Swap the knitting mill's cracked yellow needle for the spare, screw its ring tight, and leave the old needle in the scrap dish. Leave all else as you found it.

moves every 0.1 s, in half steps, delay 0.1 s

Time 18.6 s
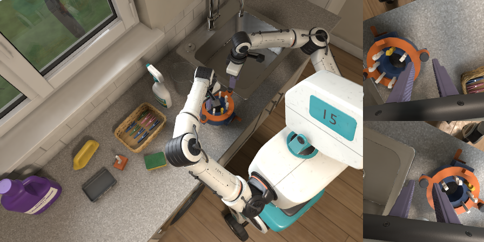C565 R534756415501600499453500412038e606703425 L499756380500600500420500440039e481672309

R496524502 L500522500
hold
hold
hold
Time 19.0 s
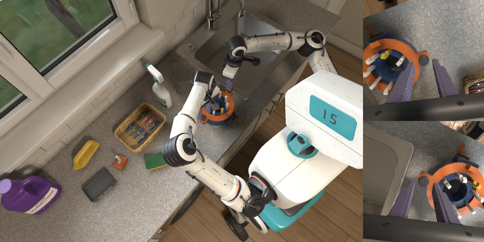C565 R532761416501600499453500412038e605706425 L499761380500600500420500440039e478675310

R500514500500512500500 L498514500
R500526500502524500500 L498530500
R500536500502532500500 L500542500
R500540500500534500500 L500544500
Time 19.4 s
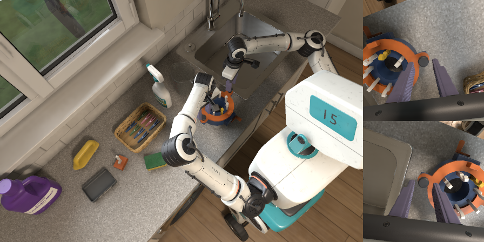C565 R532764416500600500445500416038e605707426 L499764380500600500420500440039e478677311

R500540500500522500500 L500538500
R500536500 L500530498
R500522500 L500516500
L500504500
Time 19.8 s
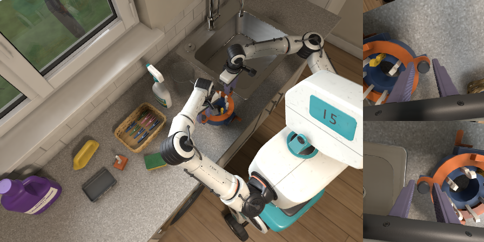C565 R532772416500600500432500427038e606711427 L499773380500600500420500440039e476680313

hold
hold
R500500500500500500462 L500500500500500500462
hold
hold
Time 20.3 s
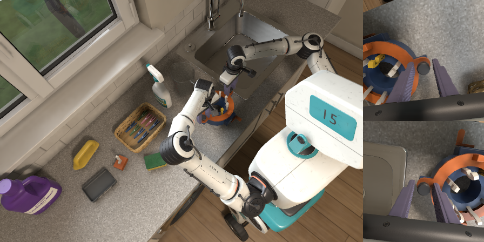C565 R532773416500600500432500427038e606712427 L499773380500600500420500440039e476680313

hold
R500498500500494500500 L498500500500492500500
R500498500500460500500e502496500 L498500500500454500500e496504500
R500498500500426500500 L498500500500412500500e498502500
